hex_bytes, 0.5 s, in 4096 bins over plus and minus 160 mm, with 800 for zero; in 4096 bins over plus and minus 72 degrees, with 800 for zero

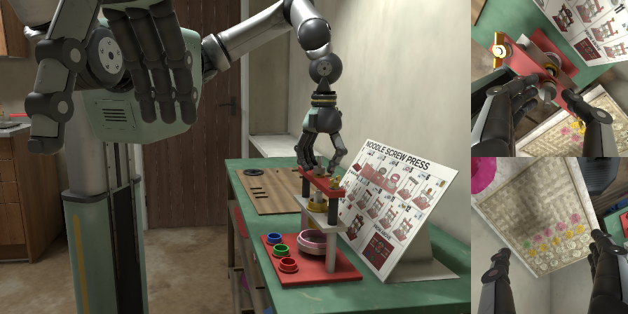R -92 30 285, 0 100 0, 33 0 94, 126, tips 0 -75 145, 23 74 147, 0 74 147, -23 74 147. L 210 216 848, 0 100 0, 72 0 -69, 38, tips 0 29 144, 23 -26 147, 0 -27 147, -23 -27 147. Base. Camera 469, 0 22 98, 100 1 0

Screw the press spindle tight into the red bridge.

8008008008008008000008008008008008008008008008008008008008197E58008007FE174B31800800800800800800800800800800800800800800800
